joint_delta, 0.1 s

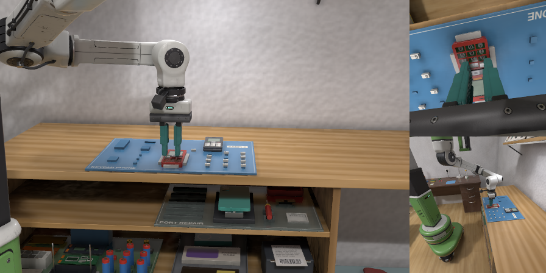R joints -69 68 106 117 -63 -87 -68, 665 27 38, 0 0 -100, -28 96 0, 20. Torso joints 447. Base. Camera -453 -466 366, 91 33 -23, 34 -94 1

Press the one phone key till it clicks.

R506494502495506501497500 B500500500
